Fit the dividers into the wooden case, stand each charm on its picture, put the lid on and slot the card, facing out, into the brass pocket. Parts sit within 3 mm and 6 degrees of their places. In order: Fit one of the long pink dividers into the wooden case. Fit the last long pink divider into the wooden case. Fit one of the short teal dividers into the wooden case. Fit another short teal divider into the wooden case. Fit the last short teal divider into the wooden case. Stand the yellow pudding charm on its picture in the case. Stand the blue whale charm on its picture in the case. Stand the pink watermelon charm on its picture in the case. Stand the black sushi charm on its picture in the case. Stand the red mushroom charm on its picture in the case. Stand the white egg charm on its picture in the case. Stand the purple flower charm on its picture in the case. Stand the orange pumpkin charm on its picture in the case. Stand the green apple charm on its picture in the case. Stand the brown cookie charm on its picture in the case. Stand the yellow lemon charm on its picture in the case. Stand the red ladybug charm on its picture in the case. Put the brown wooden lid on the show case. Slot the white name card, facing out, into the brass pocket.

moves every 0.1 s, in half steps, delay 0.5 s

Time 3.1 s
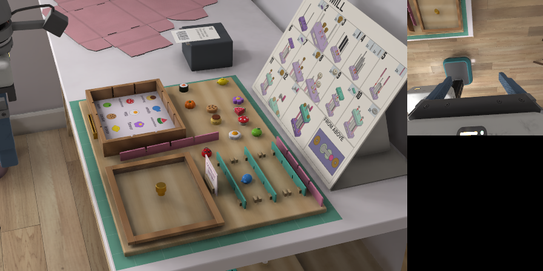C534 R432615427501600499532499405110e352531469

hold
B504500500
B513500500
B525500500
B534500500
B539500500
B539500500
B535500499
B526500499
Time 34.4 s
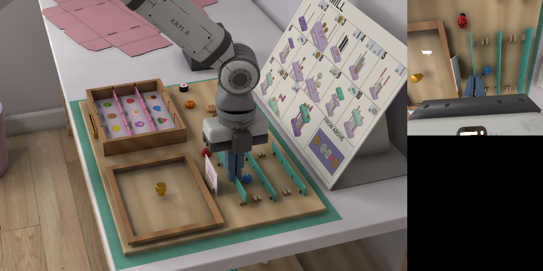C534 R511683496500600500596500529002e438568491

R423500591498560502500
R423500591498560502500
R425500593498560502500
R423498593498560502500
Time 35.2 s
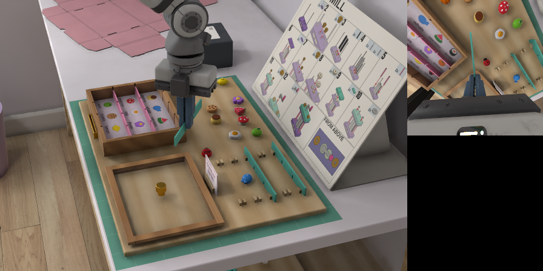C534 R486672526499600497593500464002e421553505

R429498587498556502500
R435502579500550502500
R453508557500536502500
R474512532500522502500
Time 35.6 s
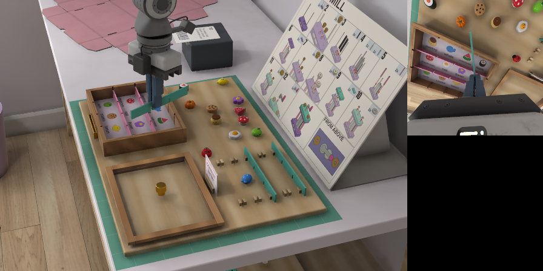C534 R469672546496600496568500427002e413550515

R490514514502510502500
R498514504
R500510500
R500508498
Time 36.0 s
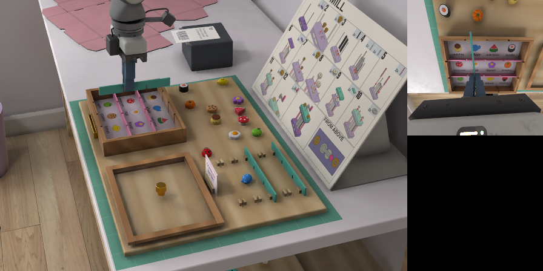C534 R454673564494600497535499406002e407549523

hold
R500502500
hold
hold
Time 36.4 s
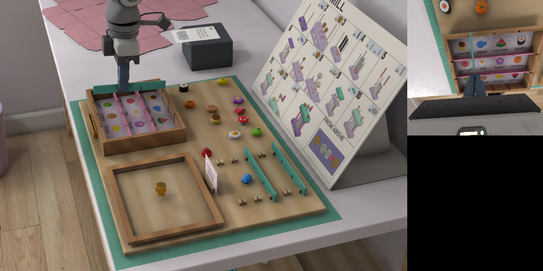C534 R452676567493600498529500404002e407550526

hold
R498500500500500500504
R494500500500500498500
R490502500500502496500
R494504500
R498508498500500500500
R500510500
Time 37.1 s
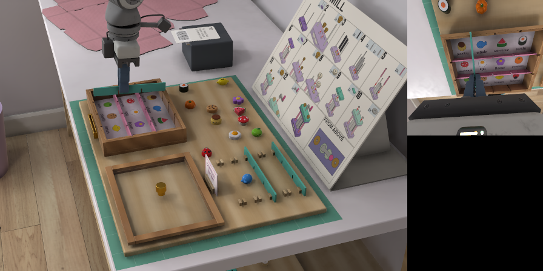C534 R452676567493600498529500404002e407551527

R498506502
R498502504
R498502504500498502500
R500502504
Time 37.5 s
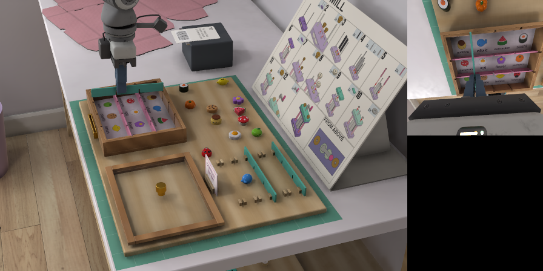C534 R450677567495600498528500404003e406550527

R500502506500498502500
R500502504
R500504502502498498500
R502506502502500496500
